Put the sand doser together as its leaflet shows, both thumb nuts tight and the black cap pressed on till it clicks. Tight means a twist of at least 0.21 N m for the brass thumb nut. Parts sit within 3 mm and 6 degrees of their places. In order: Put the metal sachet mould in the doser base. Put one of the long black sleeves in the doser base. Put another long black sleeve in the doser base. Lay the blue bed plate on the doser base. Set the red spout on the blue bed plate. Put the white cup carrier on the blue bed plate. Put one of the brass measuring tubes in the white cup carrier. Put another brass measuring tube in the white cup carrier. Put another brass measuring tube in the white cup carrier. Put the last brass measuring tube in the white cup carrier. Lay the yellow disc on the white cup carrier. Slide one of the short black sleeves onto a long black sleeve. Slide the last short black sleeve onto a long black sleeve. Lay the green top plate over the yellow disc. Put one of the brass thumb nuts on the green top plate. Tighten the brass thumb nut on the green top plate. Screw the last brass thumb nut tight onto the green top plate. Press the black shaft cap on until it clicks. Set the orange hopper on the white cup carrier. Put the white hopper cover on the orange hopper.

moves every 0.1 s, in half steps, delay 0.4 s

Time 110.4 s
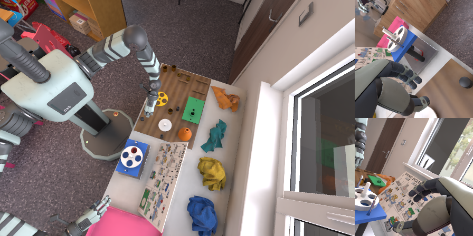C569 R438704222528575560582449525050t513508605i520571605m505571605r492534555e352657224 L480731344500600498527502596024t512479604i520443606m505443605r492466555e473619374

L497540518503500500500
L498520503
L498504499500500500500
hold
hold
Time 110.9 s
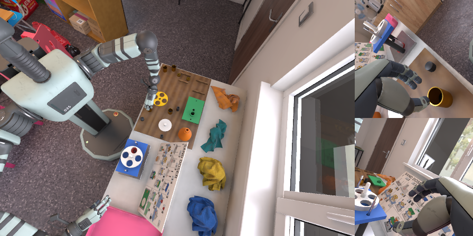C569 R438704222528575560582449525050t513508605i520571605m505571605r492534555e352657224 L478747360500600498526502596024t512479604i520443606m505443605r492466555e482633384

Lt500502500i500498500m500498500
L499500502t500506500i500494500m500494500
Lt500509500i500491500m500491500
Lt500511500i500490500m500489500
Li500493500
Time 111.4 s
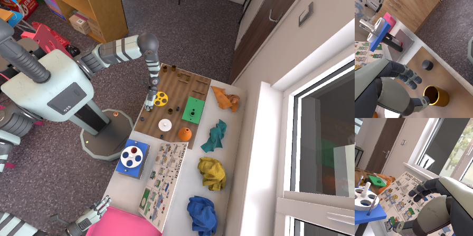C569 R438704222528575560582449525050t513508605i520571605m505571605r492534555e352657224 L478748360500600499526501596024t512479604i520443606m505443605r492466555e483636384

hold
hold
hold
L499502502
L499514502
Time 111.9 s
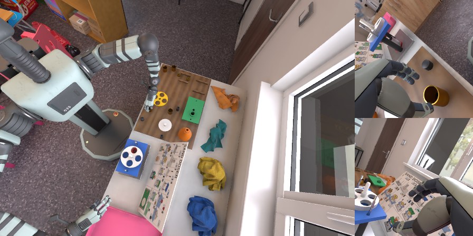C569 R438704222528575560582449525050t513508605i520571605m505571605r492534555e352657224 L478748360500600499526501596047t512491604i520431606m505430605r492466555e483636384

L498528503
L499532504
L500530503
L499526502
L497522500
L497512500
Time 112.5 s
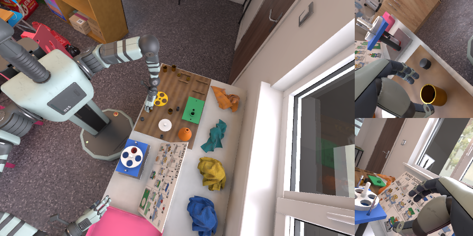C569 R438704222528575560582449525050t513508605i520571605m505571605r492534555e352657224 L478752361500600499527501596049t512492604i520430606m505430605r492466555e484639384

hold
hold
hold
hold
hold
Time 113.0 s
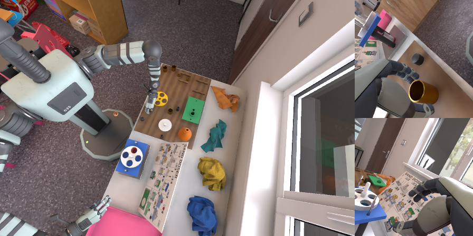C569 R438704222528575560582449525050t513508605i520571605m505571605r492534555e352657224 L478758361500600499527501596049t512492604i520430606m505430605r492466555e487645384

L497500500
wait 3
Lt500496500i500503500m500503500
Lt500494500i500504500m500505500
Li500505500
Lt500495500i500505500m500505500
Lt500496500i500506500m500505500
Lt500496500i500506500m500505500
Lt500497500i500506500m500505500
Lt500499500i500506500m500505500
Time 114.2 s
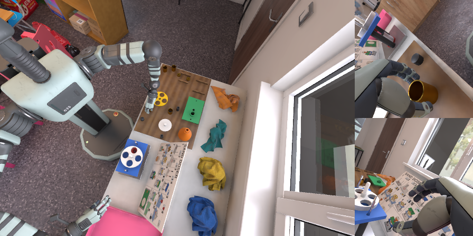C569 R438704222528575560582449525050t513508605i520571605m505571605r492534555e352657224 L478758361500600499526501596041t512487604i520434606m505434605r492466555e487646384

Li500502499m500501500
Lt501493499i499503499m500501499r500500499
Lt501487498i499505499m500503499r500500497
Lt502484497i499507498m500505498
L499486502t501486497m500506498
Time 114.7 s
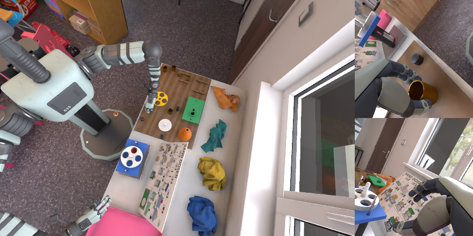C569 R438704222528575560582449525050t513508605i520571605m505571605r492534555e352657224 L478758361500600499526501596031t512484604i520441606m505440605r492466555e487646384

L500464500t501485497i499509498m500508498r500500498
L500438500r500500498
L500414500m500507498r500500498
L498400496
L496396489501498498500r500500498
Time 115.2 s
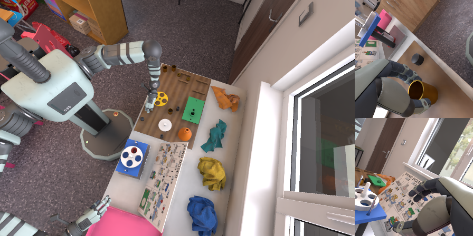C569 R438704222528575560582449525050t513508605i520571605m505571605r492534555e352657224 L478757361500600499526501596029t512482604i520442605m505440605r492466552e486645384

L493398480501496498500
L491400468500494500500
L491404456499490502500r500499498
L488412446500488500500e423436466
L484420435500488500500
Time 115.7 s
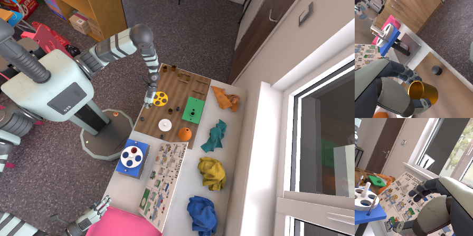C569 R438704222528575560582449525050t513508605i520571605m505571605r492534555e352657224 L478734359501600499526501597029t512483604i520442606m505441605r492466550e476622382

L481428426500486500500
L482434418500484500500t502485497r500499500
L480442414500482500500
L479448409497482500500
L478456406497482500500
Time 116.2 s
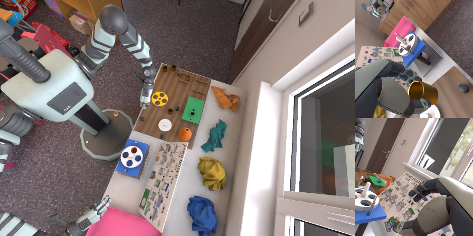C569 R438704222528575560582449525050t513508605i520571605m505571605r492534555e352657224 L475709346501600499517501599029t512483604i520442606m505441605r492465547e454602375

L477466405500480500500
L476478402500480500500e447506450
L476488399497480500500e470506470
L474498398497478500500e492506481
L476508402498478499500e505510476
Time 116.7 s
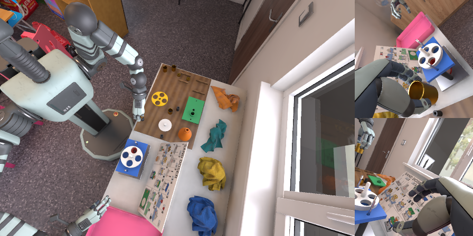C569 R438705222528575560582449525050t513508605i520571605m505571605r492534555e352657224 L470694321501600499501501600029t513483604i520442606m505441605r492464547e433596363

L476516402498478499500e517516468
L475524404497480500500e526524459
L475530404497480500500e532532451
L478546416498482499500e541542443
L482568434498486499500e550554440
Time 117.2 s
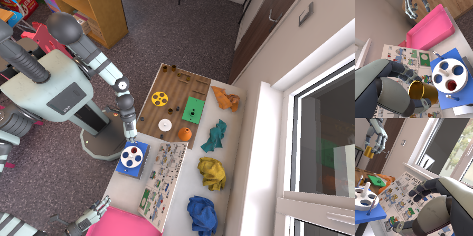C569 R438704222528575560582449525050t513508605i520571605m505571605r492534555e352657224 L464692293502600500481500598029t513483604i520442606m505441605r492464547e426597354

L488582456500490500500e562564444
L496586482500494500500e570566457
L500578497e559560469
L499558504e540548477
L499534504e525530486
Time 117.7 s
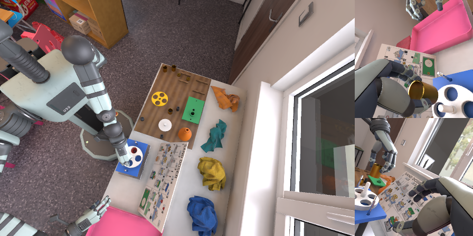C569 R438705221528575560582449525050t513508605i520571605m505571605r492534555e352657224 L458703268502600500465501594029t513483604i520442606m505441605r492464547e435607341

L499512504e512516494
hold
hold
L500498503
hold
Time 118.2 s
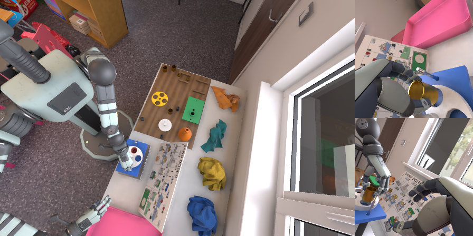C569 R438704222528575560582449525050t513508605i520571605m505571605r492534555e352657224 L458722265502600500462501593029t513483604i520442606m505441605r492464547e448620333

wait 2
L501498506
hold
L500498503
hold
L499500502
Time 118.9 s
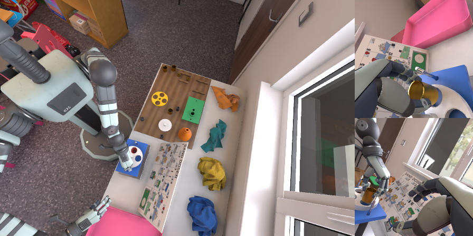C569 R438705222528575560582449525050t513508605i520571605m505571605r492534555e352657224 L458722265502600500462501593029t513483604i520442606m505441605r492464547e448620334

L499506502
L499514504
L499514504499500502500
L500510503
L500508503
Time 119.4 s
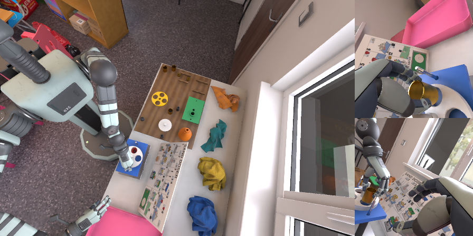C569 R438705222528575560582449525050t513508605i520571605m505571605r492534555e352657224 L458722265502600500462501593029t513483604i520442606m505441605r492464547e448620334

L499510504
L499516504
L499518502
L499510502
hold
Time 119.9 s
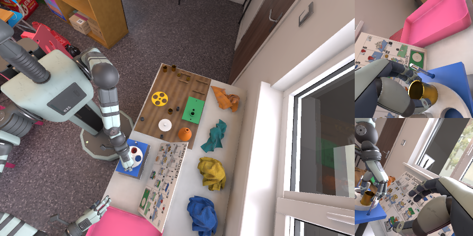C569 R438705222528575560582449525050t513508605i520571605m505571605r492534555e352657224 L458726265501600499462501593029t513483604i520442606m505441605r492464547e450623332

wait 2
Lt500492498i500504499m500503499
Lt500499500i500500501m500501500
Lt500501500i500499500m500499500
hold
Lt500501500i500499499m500499500
Li500499500m500499500
Lt500505500i500494500m500495500
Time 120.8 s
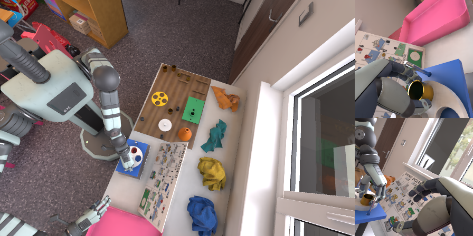C569 R438705222528575560582449525050t513508605i520571605m505571605r492534555e352657224 L458729265501600499462501593032t512484605i520441606m505440605r492464547e450625331

Lt500506500i499492500m500493500r500501504
Lt500504500
Lt500501500m500497500r500501505
Lr500501504
Lr500501504
L500488503
L500466503
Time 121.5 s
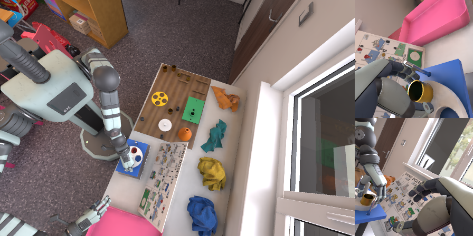C569 R438705222528575560582449525050t513508605i520571605m505571605r492534555e352657224 L458729265501600499462501593044t512490605i520433606m505433605r492465551e450625331

L504442508
L510422520500498500500
L523426540
L539448565500498500500
L551470581500496500500
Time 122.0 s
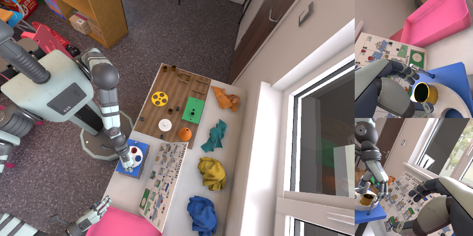C569 R438705221528575560582449525050t513508605i520571605m505571605r492534555e352657224 L458724265501600499463501593044t512489605i520432606m505432605r492466555e450623332

L556482588
L558488589502498501500
L557490591502496501500
L555494589500496500500
L555496589500496500500
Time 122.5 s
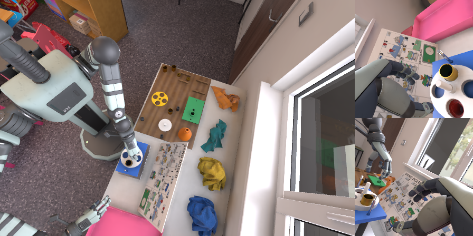C569 R438704222528575560582449525050t513508605i520571605m505571605r492534555e352657224 L467710280501600499460501592044t512489605i520432606m505432605r492466555e452610348

L555500589
L557506591501496498500
L557512591
L554516591500496500500e526524578
L554520588502496501500e523528575
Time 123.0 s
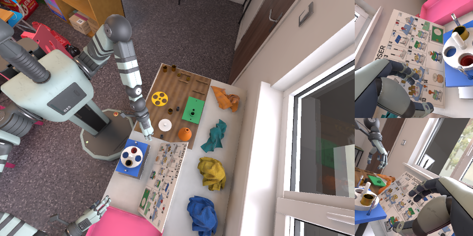C569 R438704222528575560582449525050t513508605i520571605m505571605r492534555e352657224 L482708305500600499457501590044t512489605i520432606m505432605r492466555e460607370

L554522588500496500500e518530566
L552526587500496500500e514530561
L553528585
L552536584501496498500
L548546579
